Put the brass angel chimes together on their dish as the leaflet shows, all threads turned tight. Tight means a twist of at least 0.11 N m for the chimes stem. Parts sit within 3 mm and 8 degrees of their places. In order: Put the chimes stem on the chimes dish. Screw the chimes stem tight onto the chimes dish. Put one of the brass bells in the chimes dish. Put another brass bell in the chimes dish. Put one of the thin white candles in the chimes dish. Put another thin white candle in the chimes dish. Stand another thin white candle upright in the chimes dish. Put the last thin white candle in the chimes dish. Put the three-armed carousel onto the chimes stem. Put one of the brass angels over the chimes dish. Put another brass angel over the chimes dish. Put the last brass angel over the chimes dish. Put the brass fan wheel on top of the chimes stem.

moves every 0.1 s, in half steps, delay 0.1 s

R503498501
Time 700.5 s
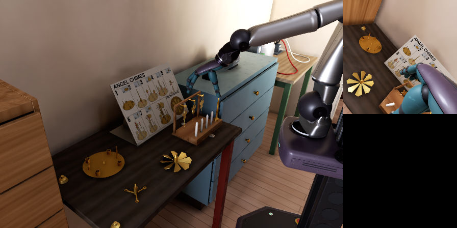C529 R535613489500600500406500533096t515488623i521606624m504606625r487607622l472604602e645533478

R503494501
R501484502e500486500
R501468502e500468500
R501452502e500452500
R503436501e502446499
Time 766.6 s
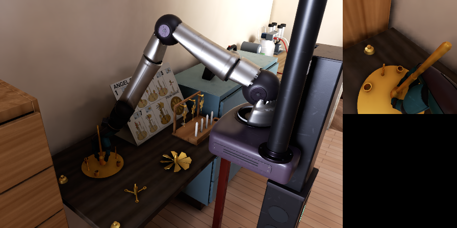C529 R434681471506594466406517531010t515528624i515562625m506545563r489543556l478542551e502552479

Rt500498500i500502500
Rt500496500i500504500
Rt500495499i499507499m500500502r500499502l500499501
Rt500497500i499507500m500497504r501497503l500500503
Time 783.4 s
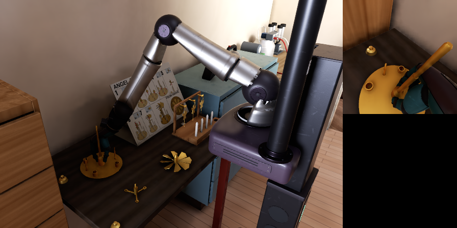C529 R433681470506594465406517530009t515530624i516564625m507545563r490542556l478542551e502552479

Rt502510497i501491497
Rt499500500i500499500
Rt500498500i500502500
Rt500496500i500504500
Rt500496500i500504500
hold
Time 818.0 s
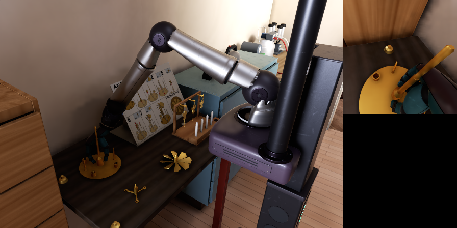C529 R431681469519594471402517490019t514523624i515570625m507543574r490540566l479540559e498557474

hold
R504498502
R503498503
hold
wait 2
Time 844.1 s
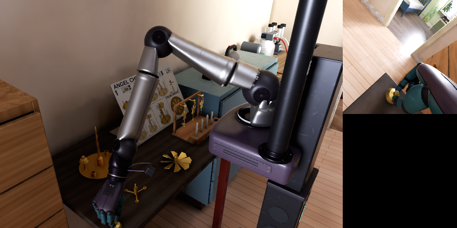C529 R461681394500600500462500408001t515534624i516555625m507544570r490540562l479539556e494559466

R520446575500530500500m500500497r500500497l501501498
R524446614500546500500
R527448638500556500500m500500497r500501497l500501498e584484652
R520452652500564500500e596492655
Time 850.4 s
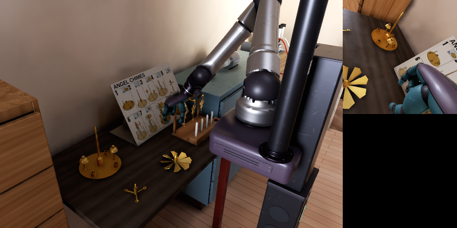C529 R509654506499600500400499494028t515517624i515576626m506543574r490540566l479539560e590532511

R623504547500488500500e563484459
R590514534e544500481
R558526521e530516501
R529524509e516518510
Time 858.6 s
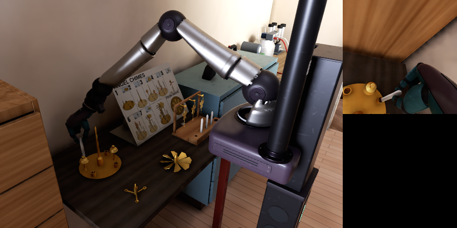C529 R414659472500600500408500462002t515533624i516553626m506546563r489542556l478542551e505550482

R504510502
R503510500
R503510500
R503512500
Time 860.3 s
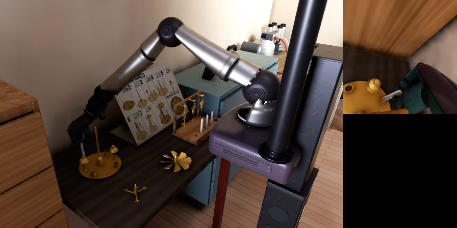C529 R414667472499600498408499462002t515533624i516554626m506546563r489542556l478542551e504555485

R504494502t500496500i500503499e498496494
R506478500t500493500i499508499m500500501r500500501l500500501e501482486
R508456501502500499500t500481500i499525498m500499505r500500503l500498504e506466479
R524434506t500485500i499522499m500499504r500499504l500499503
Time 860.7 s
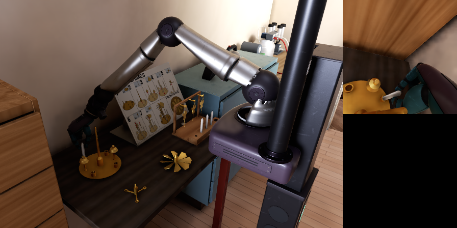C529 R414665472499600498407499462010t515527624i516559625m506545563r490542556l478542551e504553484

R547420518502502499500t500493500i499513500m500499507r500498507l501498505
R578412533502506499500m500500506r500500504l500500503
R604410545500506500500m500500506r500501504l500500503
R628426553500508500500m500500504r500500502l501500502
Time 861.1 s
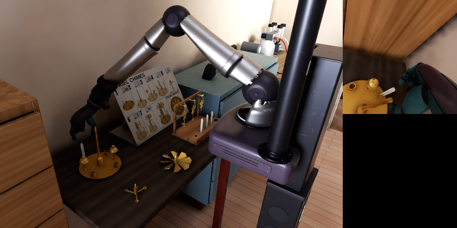C529 R420655474500600499407500463029t515516624i515577625m506544570r490541563l478540556e510544484

R643448559500508500500m500500502r500499503
R654472562499508498500l501500501
R658486564499508498500l500500501
R661494564499508498500
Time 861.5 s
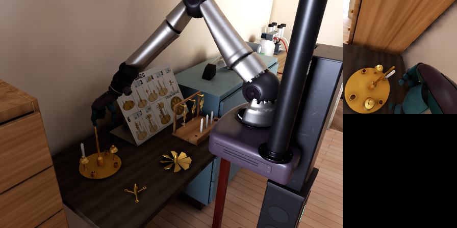C529 R440645483499600499406499467028t515517624i515577625m506544574r490541566l479540558e527531492

R661498564502510499500l500499501
R661498564502510499500e630476544
R660500563500510500500e632480534
R660500563500508500500e634484524
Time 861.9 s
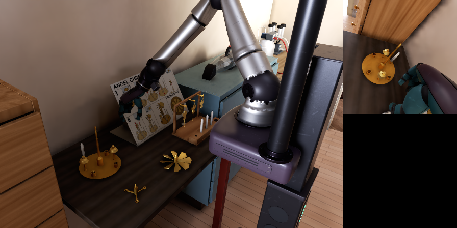C529 R465645494500600500404500472028t515517624i515577625m506544574r490540566l478539559e548526501

R660500563500508500500e635488516
R661500564500508500500
R660500563499510498500
R660504563499510498500
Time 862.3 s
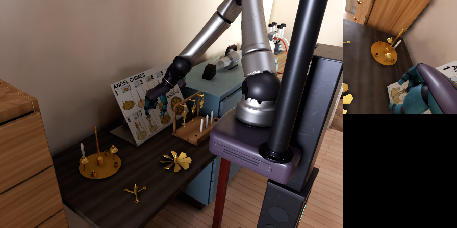C529 R490645504499600500403499477028t515517624i515577625m506544574r490540566l478539560e570524504

R658508564500510497500
R657520563502508499500
R652534559502508499500
R638548553500508500500
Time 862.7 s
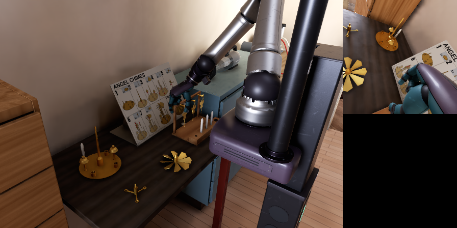C529 R518647516500600500402500482028t515517624i515577625m506544574r490540566l478539560e594524502

R619554546
R591552535500506500500
R566544525
R539528514
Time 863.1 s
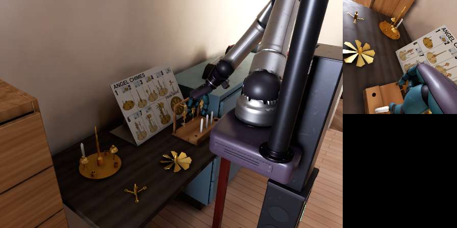C529 R535654522499600500401499486028t515517624i515577625m506544574r490540566l478539560e603529503

hold
R507504502
hold
hold
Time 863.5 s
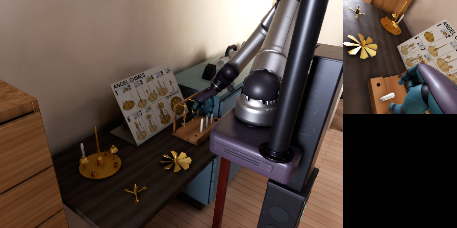C529 R540657524499600500401499487028t515517624i515577625m506544574r490540566l478539560e607532504

hold
hold
hold
R497500497
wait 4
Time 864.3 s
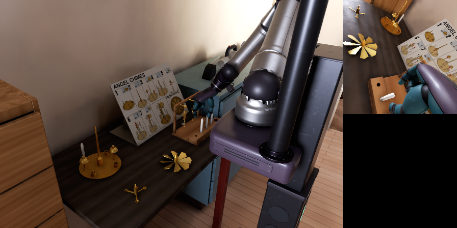C529 R540657524500600500401500487028t515517624i515577625m506544574r490540566l478539560e606532505

R500508497t500505500i501494500
R500518497e495512512
R500530497t500505500e497522521
R500536500t500504500i500495500e501530526
R502536499t500504500i500495500
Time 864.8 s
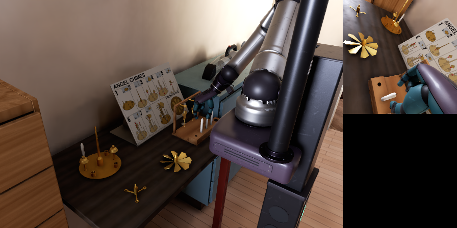C529 R540660524500600500401500487021t515521625i516571625m506544574r490540566l478539560e606534506

R502530499t500504500i500495500
R500520497t500505500i500495500
Rt500505500i500495500
Rt500505500i500495500
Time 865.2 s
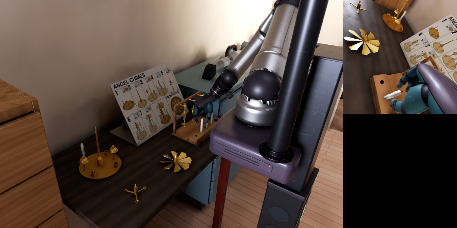C529 R540665524500600500401500487014t515526625i516566626m506544574r490540566l478539560e607538509

Rt500505500i500494500
Rt499505500i500494500
Rt499505500i500494500m500499500
Rt500505500i501494500
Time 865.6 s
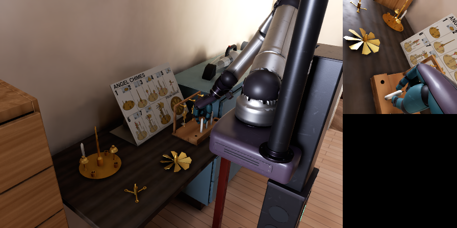C529 R540665524500600500401500487004t515532625i516559626m506544574r490540566l478539560e607539510

Rt500501499i500497499
Rt501505498i501494498m500500499r500500499l501500499
Rt501510496i501490496m500500497r500500497l501500497
Rt501513496i502489496
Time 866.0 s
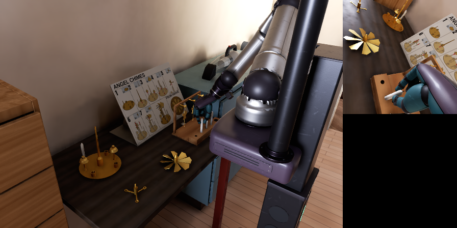C529 R540665524500600500401500487001t515533624i516556626m506543574r490540566l478539559e607539510

Rm500500497r500500497l501500497
R502496499i502489496m500500497r500500497l501501497
R502478499m500500497
R502458499m500500497r500500497l500500498
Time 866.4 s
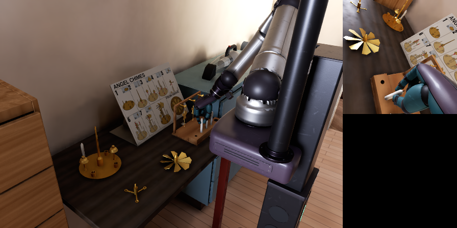C529 R540665524500600500401500487000t515535624i516556626m506543570r490540562l479539556e607539510

R500440497m500500497r500501497l500500498
R496434495
R478440490500502500500t502512497m500500497r500501497l500501498
R456450483500506500500
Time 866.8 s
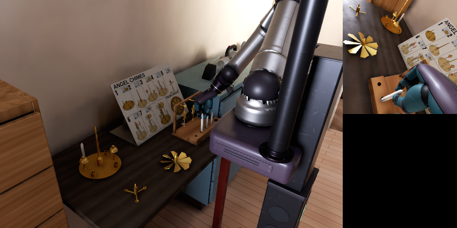C529 R540658524499600500401500487000t515535624i516556626m506544567r490541559l479540553e606532505

R419468470500512500500
R387482458499516498500m500501498r500501499l500501499
R361492449500520500500
R347498442500522500500
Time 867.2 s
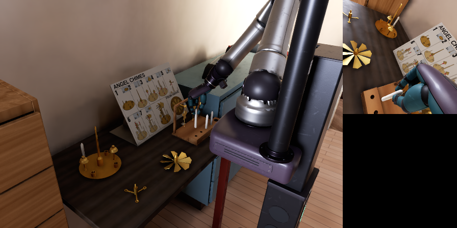C529 R529652521500600500400500492000t515535624i516556626m506544564r490541557l478541551e600527503

R343498440500522500500
R341498439500524500500
R341498439501524502500
R340498437501524502500e373526528
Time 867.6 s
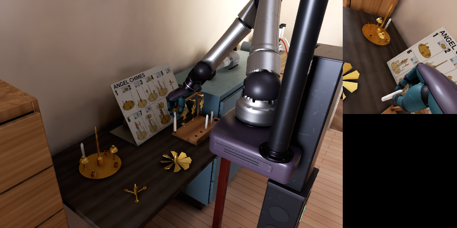C529 R505652512501600500400501504000t515535624i516556626m506545563r490542556l478541551e585529509

R340500437501522502500
R340500440501522502500
R341506439501522502500e353532495
R343512440501522502500e354540486
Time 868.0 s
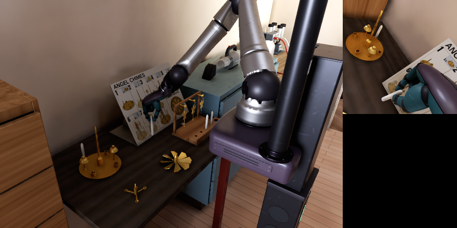C529 R476652502500600500402500518000t515535624i516556626m506545563r490542556l478541551e557533512

R344520439500522500500e354550481
R347526442500522500500
R358528446500522500500
R373526451501520502500
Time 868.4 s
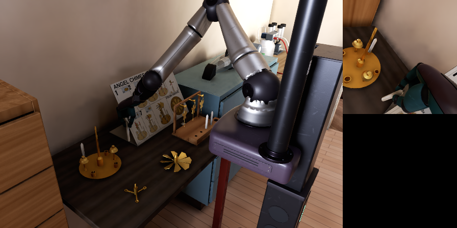C529 R454655494501600500404501528000t515535624i516556626m506545563r490542556l478541551e540539509

R399522460501516502500e413554472
R427516471
R456510483501506502500
hold
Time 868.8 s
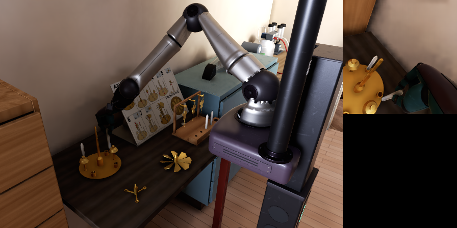C529 R436659487501600500407501537000t515535624i516556626m506545563r490542556l478541551e524547504

hold
hold
hold
hold
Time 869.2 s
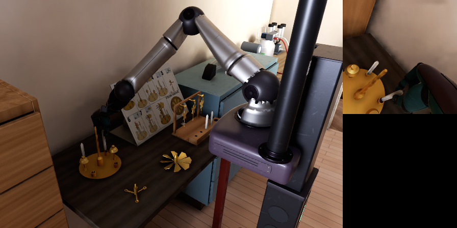C529 R433659486500600500408500538000t515535624i516556626m506545563r490542556l478541551e522549503

hold
hold
R505498503
hold
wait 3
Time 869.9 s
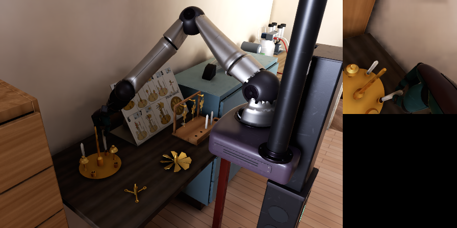C529 R434659486500600500408500538000t515535624i516556626m506545563r490542556l478541551e522549503

R503498500498500501500
R504502499497500503500
R509506498497500505500
R509508498
R506508498
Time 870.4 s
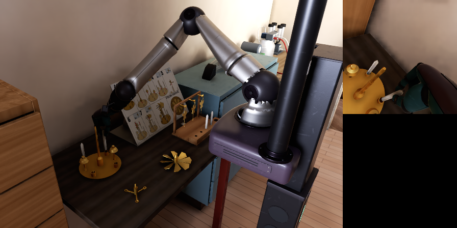C529 R434660486499600499408499538000t515535624i516556626m506545563r490542556l478541551e522549504

R503508497
R502512499
R503514500t503512496r500501499
R503514500
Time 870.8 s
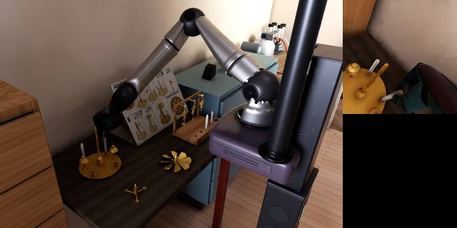C529 R434661486498600499408498538000t515535624i516556626m506545563r490542556l478541551e522551505

R503514500
R503514500
R503514500
R503514500
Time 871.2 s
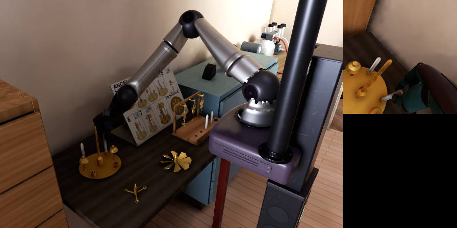C529 R434664486498600499408498538000t516535624i516556626m506545563r490543556l478541551e521553506

R503514500
hold
hold
hold
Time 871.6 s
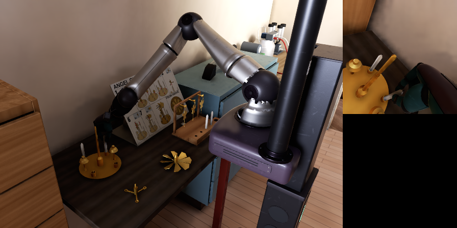C529 R434666486498600499408498538000t516535624i516556626m506545563r490543556l478541551e521555506

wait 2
Rt501507498i501493498
Rt500502500i500498500
R503498500t500498500i500501500
R503494500t500496500i500503500
R503478500499500498500t500494499i499508499m500500501r500500501l500500501
R504456502t500481500i499521499m500501504r500498504l500499504
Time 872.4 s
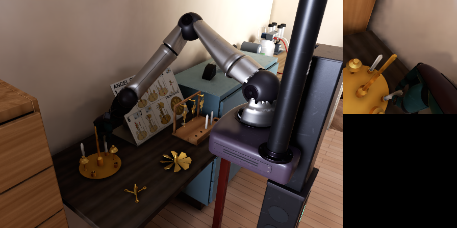C529 R434666486498600499408498538003t516533625i516557626m506545563r490543556l478541551e521554506

R515434505499504498500t500486500i499518500m500499504r500499504l500499503e525446489
R532416512500508497500i500511500m500499507r500498506l501498505e543430489
R556400523500514497500i500502500m500499507l500500503
R578390533500520500500r500500504l500500503
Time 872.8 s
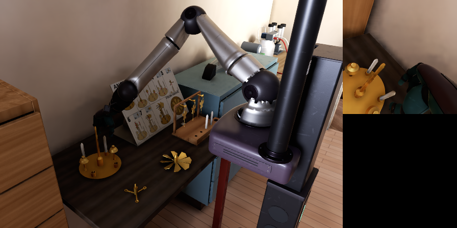C529 R436658487499600498408499540027t516518624i515576626m506544568r490541560l478540555e524547504

R603398540500526500500m500500503r500500502l500500502
R623416550500532500500r500500502
R639446557500536497500m500500501r500500502l501500501e602420478
R649472562500540497500r500500502l501500501e599434480
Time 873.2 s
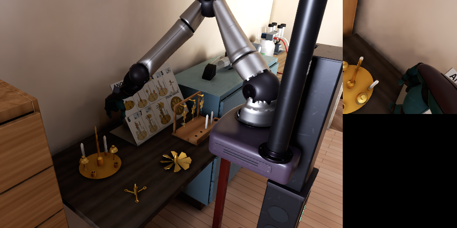C529 R452641494498600499415499553028t516517624i515576625m506544574r490540565l478540558e543528500

R656490564500540497500e593448483
R656496564500542500500e591454480
R657498563500540500500l500499501e587458475
R657500563502540499500e583460471
